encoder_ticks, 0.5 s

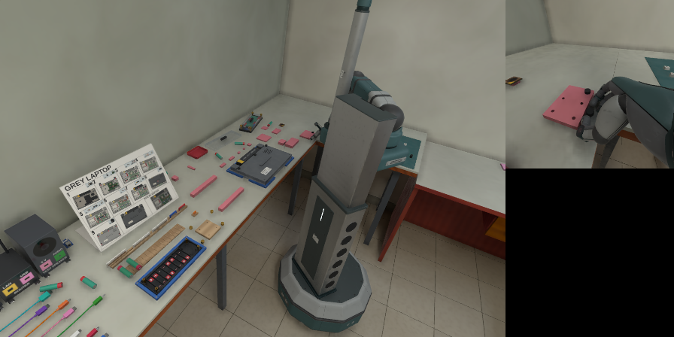R joints -75 77 91 -39 55, 192 619 807, -36 53 -77, 83 56 -1, 13, tips 17 27 107, 17 67 108, 6 44 74. Torso joints 771. Base. Camera -917 -735 1737, 36 73 -58, 91 -41 5
1198,2921,3080,1599,2669,13,17,27,107,17,67,108,6,44,74,771,0,0,2048

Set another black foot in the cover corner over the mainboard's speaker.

1199,2924,3079,1597,2669,6,17,32,107,17,62,108,6,44,73,771,0,0,2048
